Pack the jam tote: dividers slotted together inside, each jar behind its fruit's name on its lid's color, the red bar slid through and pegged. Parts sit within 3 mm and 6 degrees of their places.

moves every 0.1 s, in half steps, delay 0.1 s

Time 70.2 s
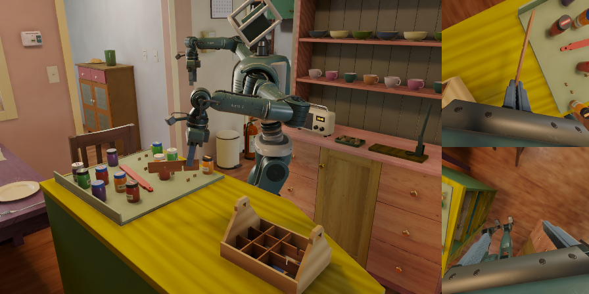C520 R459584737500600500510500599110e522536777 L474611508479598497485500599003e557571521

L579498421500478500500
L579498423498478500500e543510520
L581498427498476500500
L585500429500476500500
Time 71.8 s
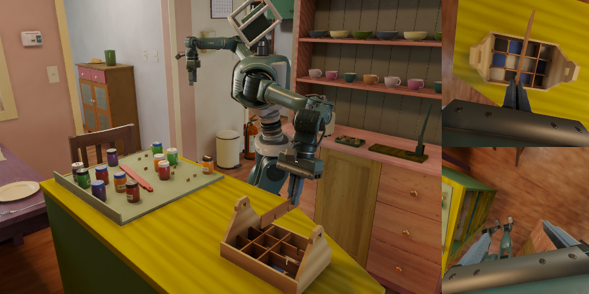C520 R459584737500600500510500600110e522536777 L548620453484598485429499570003e579575532

L529586481
L516576489500496500500
L504552496
L500530500
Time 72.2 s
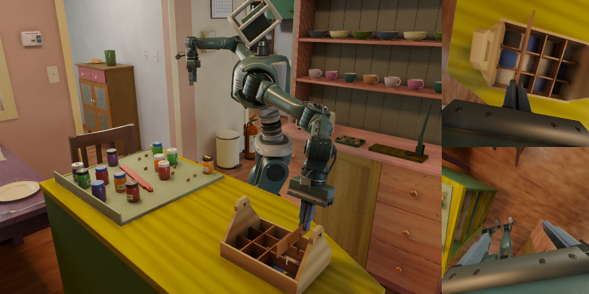C520 R459584737500600500510500599110e522536777 L552636450485598485426499567003e576581532

L500514500
L500506500
hold
hold
hold
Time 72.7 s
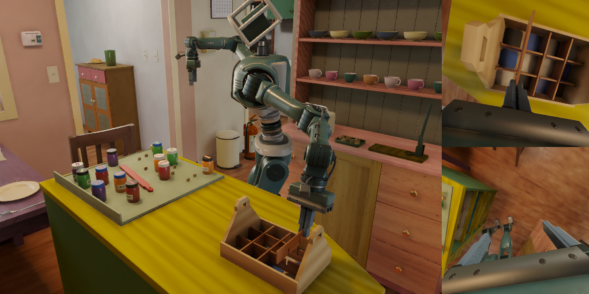C520 R459584737500600500510500599110e522536777 L552638450485598484426499568003e576582532

L500506500500500498500
L500516498
L500522498
L500526500
L500522500
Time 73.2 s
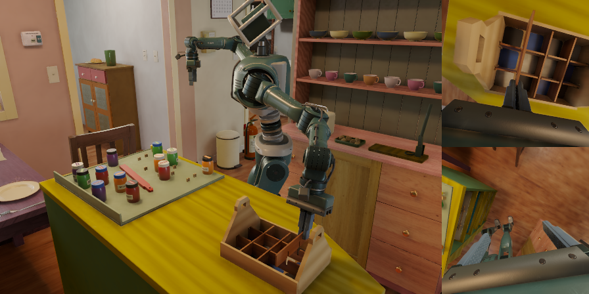C520 R459584737500600500510500599110e522536777 L552640450486598484426500568003e575583532

L500516500
L500508500
hold
hold
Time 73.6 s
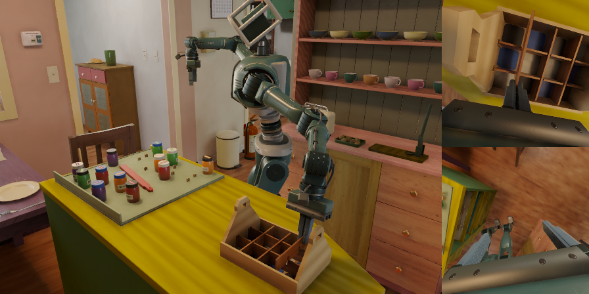C520 R459584738500600500510500600110e522536777 L552644450485598484426500568003e575584532

hold
L500500500500500500500
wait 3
L500502500500500500513
hold
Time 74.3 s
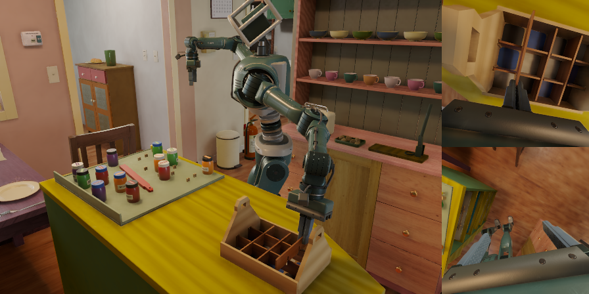C520 R459584737500600500510500599110e522536777 L552644450485598484426500568003e575584532

hold
hold
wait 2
L500490500
L498480498
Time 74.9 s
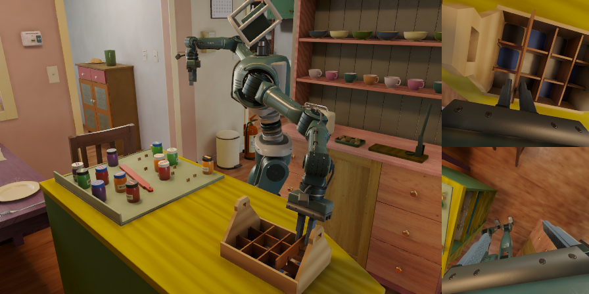C520 R459584737500600500510500599110e522536777 L552644450485598484426500568016e575584532

L496464496500500498500
L492454490500500498484
L479460479498500496500
L467476465496498494500
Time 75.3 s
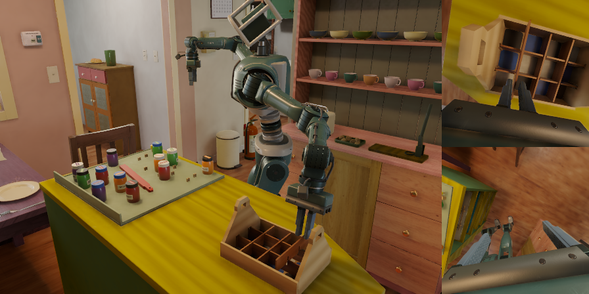C520 R459584737500600500510500599110e522536777 L551637449486598484426501568010e575581531

L456492460494498494500
L459502462494498494500
L473510473
L485516485
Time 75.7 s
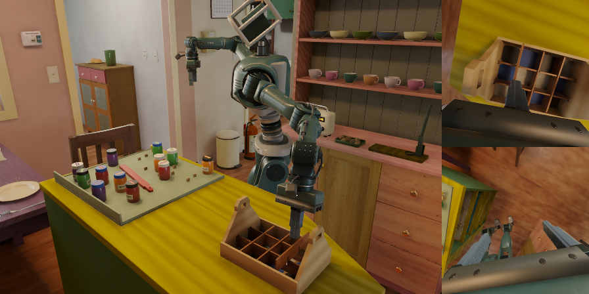C520 R459584737500600500510500600110e522536777 L542634440491598480426506567000e564578524

L496520494
L500522498
L500522500
L500524500
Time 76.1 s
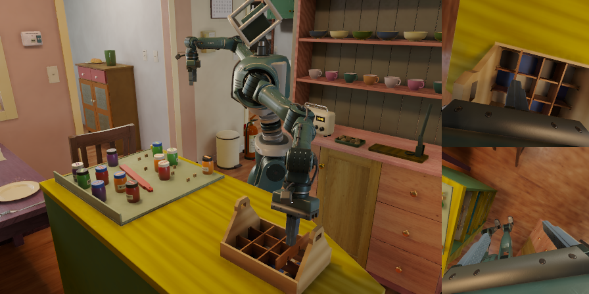C520 R459584737500600500510500599110e522536777 L542639439491597480426507566000e562580524

L500524500
L502528500
L502526498
L500526498
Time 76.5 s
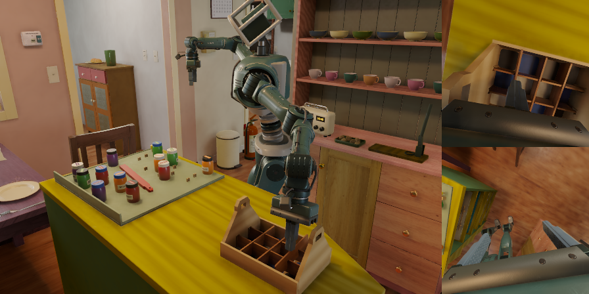C520 R459584738500600500510500599110e522536777 L541642439491597480426507566000e561581524

L498522500
L500520502
hold
hold
